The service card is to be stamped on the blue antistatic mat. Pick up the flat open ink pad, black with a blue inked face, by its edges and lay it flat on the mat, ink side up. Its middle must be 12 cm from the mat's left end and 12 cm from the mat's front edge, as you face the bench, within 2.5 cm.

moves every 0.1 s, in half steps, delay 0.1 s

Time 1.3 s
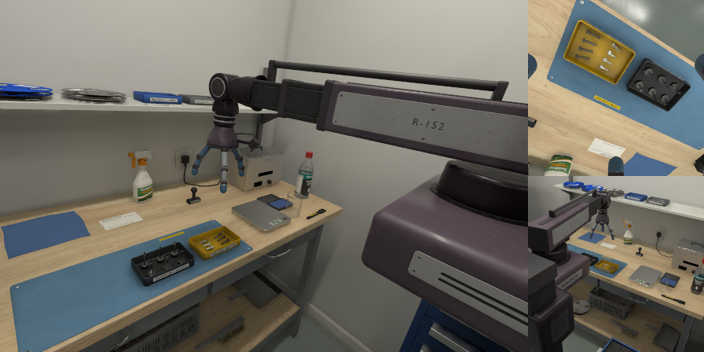C520 R479571426500600500429500430143t500418647i571541647m429541647e500509412

hold
R507500515500502500500
R516500536500504500500
R532500566500508500500
R547500593500512500500
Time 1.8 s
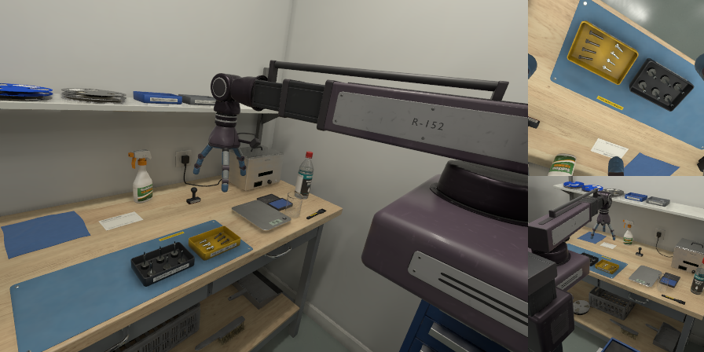C520 R481571430500600500428500431143t500418647i571541647m429541647e502509416

R557500614500516500500
R562500625500516500500
R562500627502516500500
R563500629502516498500
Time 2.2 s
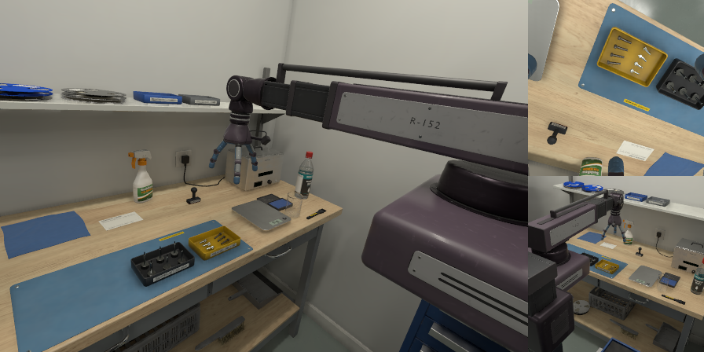C520 R490571449500600499422499437143t500418647i571541647m429541647e509509432

R563500629502518498500
R563500629500518498500
R563500629500518500500
R563500629500516500500
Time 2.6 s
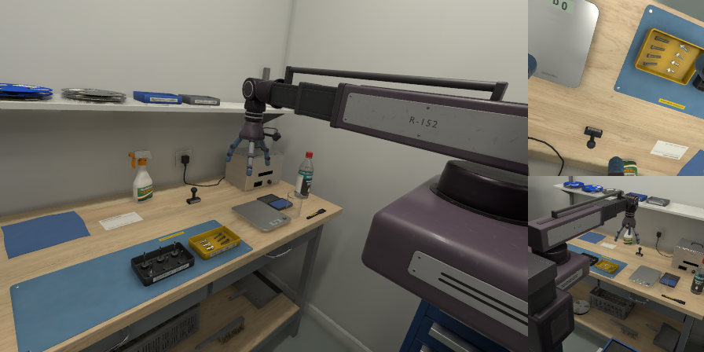C520 R500571469500600500416500445143t500418647i571541647m429541647e516509450

R563500629502516500500
R563500629502516500500
R564500627502518500500
R564500627500518500500
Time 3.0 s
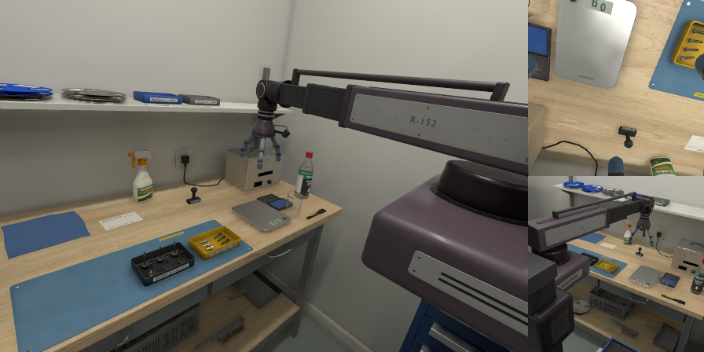C520 R510571490499600500412499453143t500418647i571541647m429541647e524509469

R563500629500518498500
R563500629500516498500
R563500629500516498500
R563500629500516500500
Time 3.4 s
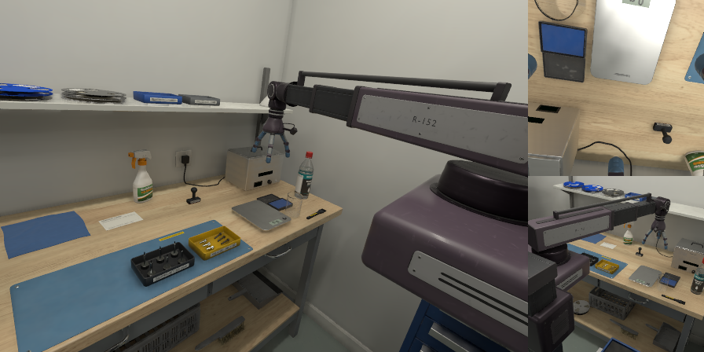C520 R521571510500600500408500461143t500418647i571541647m429541647e531509488

R563500629500518500500
R563500629502518500500
R559500615502516500500
R547500593502512500500
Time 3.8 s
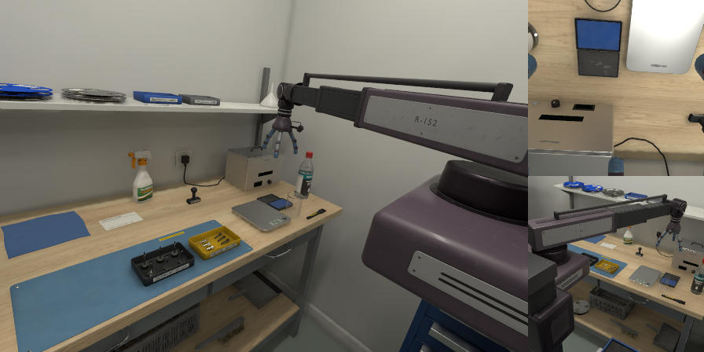C520 R531571530500600500404500470143t500418647i571541647m429541647e539509507

R532500562500508500500
R517500534
hold
hold
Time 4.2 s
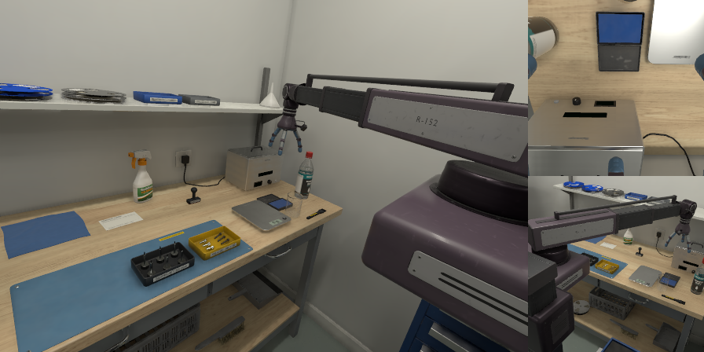C520 R534571538500600500404499474143t500418647i571541647m429541647e543509515

hold
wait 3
R500506500
R500516500e500516500
R500528500e500528500
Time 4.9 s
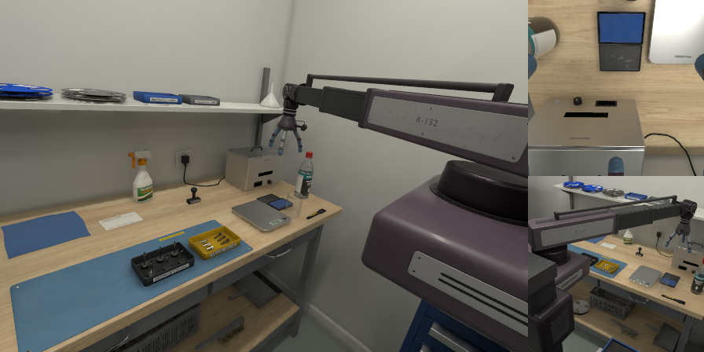C520 R535572538500600500404500474143t500418647i571541647m429541647e543510515

R500542500e500540500
R500554500e500550500
R500566500e500558500
R500572500e500560500
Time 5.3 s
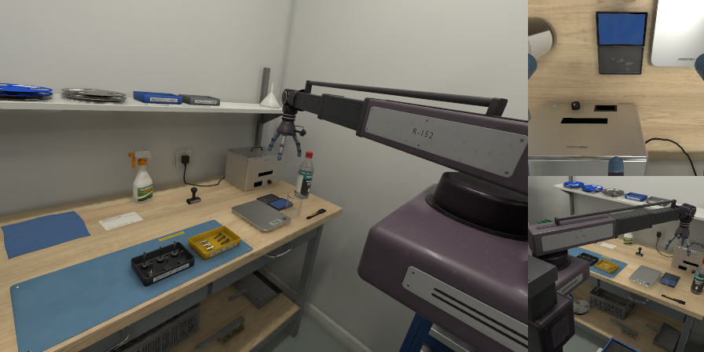C520 R535579538500600500404500474143t500418647i571541647m429541647e543517515

R500574500e500562500
R500574500e500562500
R500574500e500560500
R500574500e500560500
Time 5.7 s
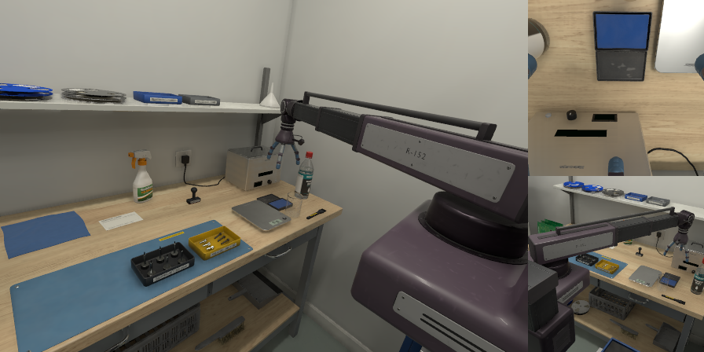C520 R535589538500600500404500474143t500418647i571541647m429541647e543527515

R500576500e500562500
R500576500e498562500
R500574500e498562500
R500574500e498562500
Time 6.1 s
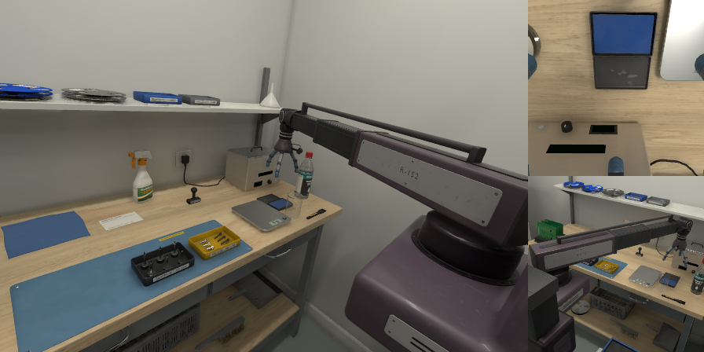C520 R535600538500600500404500474143t500418647i571541647m429541647e543537515

R500576500e500562500
R500574500e500562500
R500574500e500562500
R500574500e500562500
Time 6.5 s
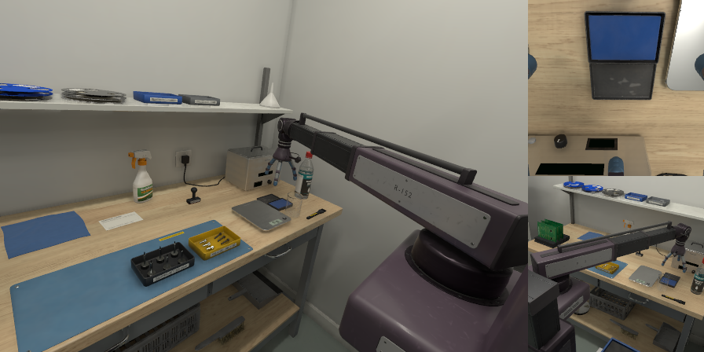C520 R535610538500600500404500474143t500418647i571541647m429541647e543547515

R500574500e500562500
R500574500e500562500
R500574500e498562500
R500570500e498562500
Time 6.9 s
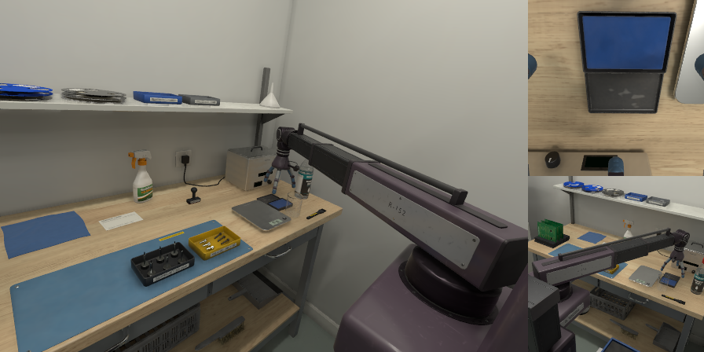C520 R535620538500600500404500474143t500418647i571541647m429541647e543557515

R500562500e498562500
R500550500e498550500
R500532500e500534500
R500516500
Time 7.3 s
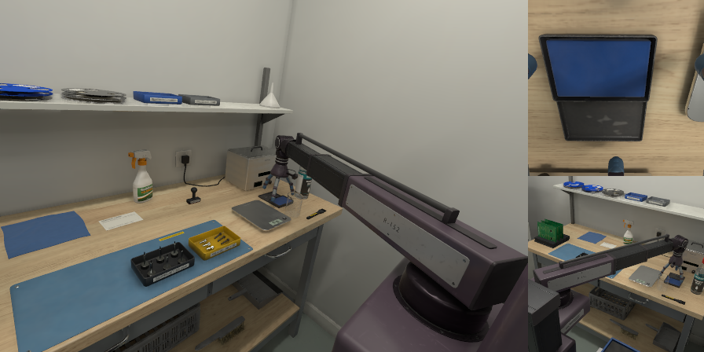C520 R535628538500600500404500474143t500418647i571541647m429541647e543566515

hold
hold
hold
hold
